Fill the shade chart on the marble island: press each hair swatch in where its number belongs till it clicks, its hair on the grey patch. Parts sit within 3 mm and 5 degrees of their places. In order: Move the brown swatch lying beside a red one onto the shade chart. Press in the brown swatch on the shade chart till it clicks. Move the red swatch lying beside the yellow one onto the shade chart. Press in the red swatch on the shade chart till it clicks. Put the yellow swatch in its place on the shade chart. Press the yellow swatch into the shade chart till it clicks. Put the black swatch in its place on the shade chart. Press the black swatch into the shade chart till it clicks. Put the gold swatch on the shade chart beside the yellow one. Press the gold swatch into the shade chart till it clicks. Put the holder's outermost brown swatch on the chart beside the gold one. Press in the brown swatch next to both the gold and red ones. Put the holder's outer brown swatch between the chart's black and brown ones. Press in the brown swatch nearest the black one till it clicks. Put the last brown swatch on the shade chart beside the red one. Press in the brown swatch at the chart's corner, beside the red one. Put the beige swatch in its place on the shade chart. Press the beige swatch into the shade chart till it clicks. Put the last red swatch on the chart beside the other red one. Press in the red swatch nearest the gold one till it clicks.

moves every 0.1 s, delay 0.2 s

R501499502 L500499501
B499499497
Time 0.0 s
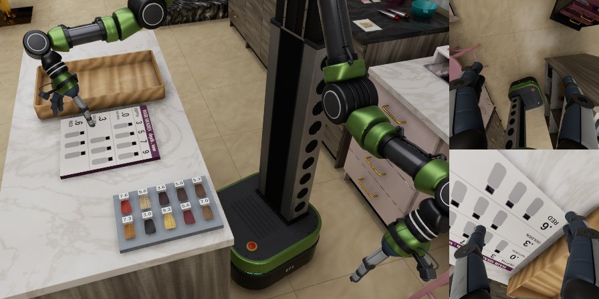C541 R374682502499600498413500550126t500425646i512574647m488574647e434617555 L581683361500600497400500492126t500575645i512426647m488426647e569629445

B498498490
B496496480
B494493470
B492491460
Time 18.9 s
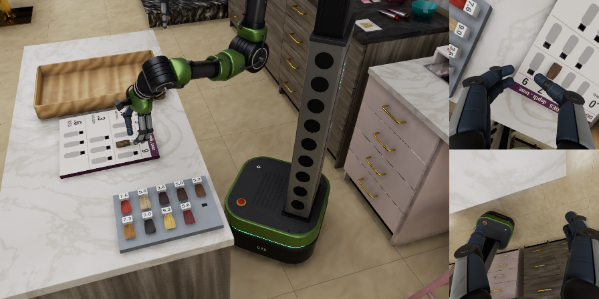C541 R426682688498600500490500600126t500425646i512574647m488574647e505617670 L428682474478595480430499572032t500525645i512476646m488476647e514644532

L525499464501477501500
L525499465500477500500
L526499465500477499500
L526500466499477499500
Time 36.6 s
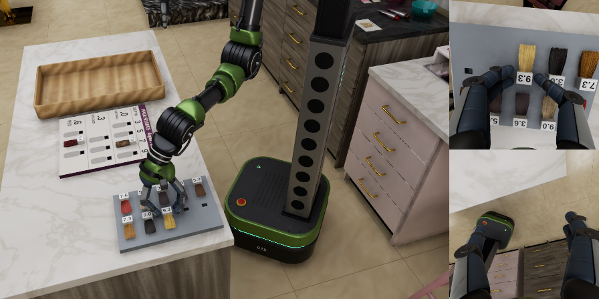C541 R427682688498600500490500600126t500425646i512574647m488574647e504617670 L455698419514595472405505471032t500525645i512476646m488476646e508640514

Lt500495500
Lt500496500i500505500m500505500
Lt500499500
Li500501500m500501500
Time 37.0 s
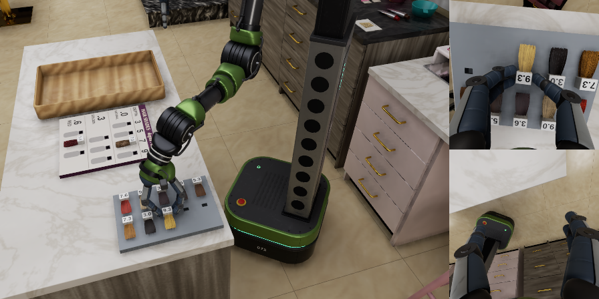C541 R427682688498600500490500600126t500425646i512574647m488574647e504617670 L455698419514595472405506471025t500521646i512480647m488478646e508640514

Lt500494498i500503499m500503499
Lt500489496i500507497m500506498
L501500501t500486494i500510496m500509497
L501495501t500488495
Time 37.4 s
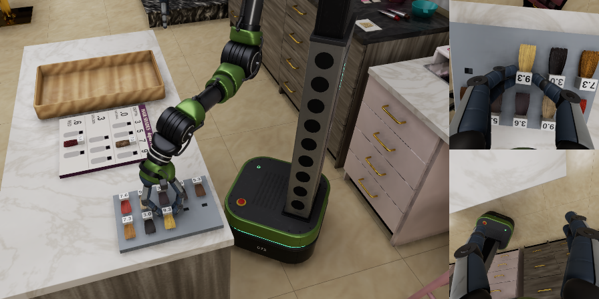C541 R427682688498600500490500600126t500425646i512574647m488574647e504617670 L455699419514595472405506471023t500520645i512480647m488479646e508640514

L501489501t500489496i500511497m500509498
L502480500t500493499i500508498m500506499
L502475500
L502481501t500493498
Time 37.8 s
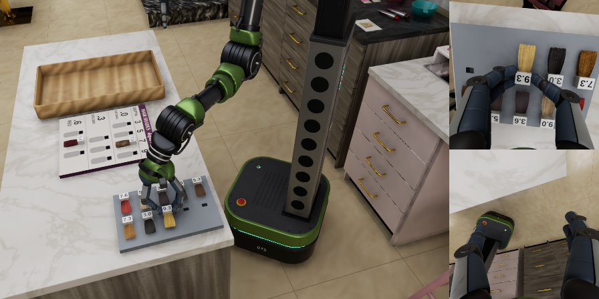C541 R426682688498600500490500600126t500425646i512574647m488574647e504617670 L455697419514595473405506471021t500518644i512480646m488480646e508640514

L501490501t500492497
hold
hold
L498491503500502500500
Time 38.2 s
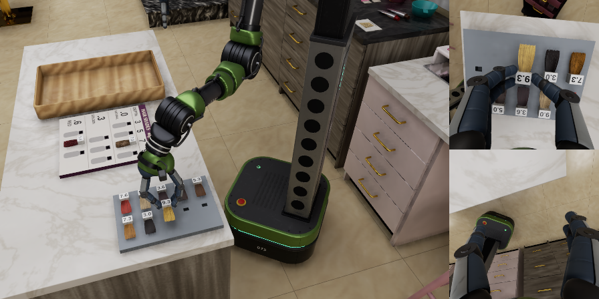C541 R427682688498600500490500600126t500425646i512574647m488574647e505617670 L455691419514595473405505471021t500519645i512481647m488480646e508640514

L495483507500505500500
L490479513500511501500
L486481518500516501500
L483485522500520502500
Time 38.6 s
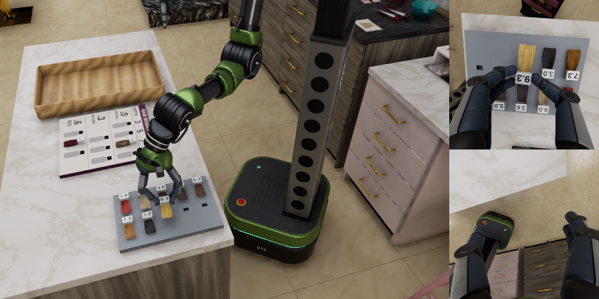C541 R427682688498600500490500600126t500425646i512574647m488574647e504617670 L454688420513595472404505474021t500519645i512481647m488480646e508640514

L480489524500522503500
L479493525500522503500
L479495525500522503500
L479496525500522503500
